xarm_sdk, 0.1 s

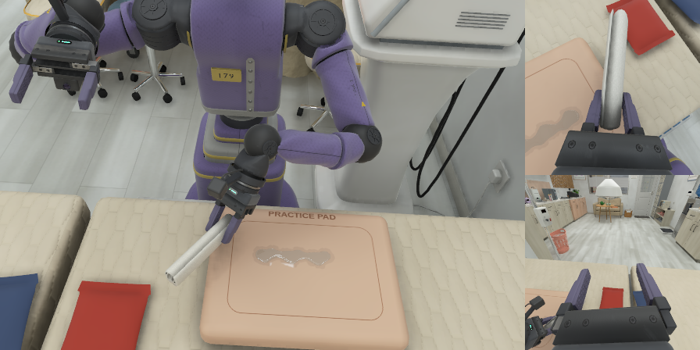R 442 -211 1002, 99 9 -7, 10 -98 14, 68. L 450 -8 717, 56 -38 -74, -59 -80 -4, 28. Camera 839 57 1337, -65 1 -76, -4 100 4
right.set_servo_cartesian([442.4, -211.3, 1002.3, 116.5, -80.8, 68.9])
right.set_gripper_position(850)
left.set_servo_cartesian([449.6, -8.3, 717.4, -177.1, -42.6, -38.4])
left.set_gripper_position(347)

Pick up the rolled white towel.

right.set_servo_cartesian([442.3, -211.2, 1002.3, 116.1, -80.7, 69.3])
left.set_servo_cartesian([443.8, 15.6, 711.8, -178.7, -41.7, -28.8])
left.set_gripper_position(224)
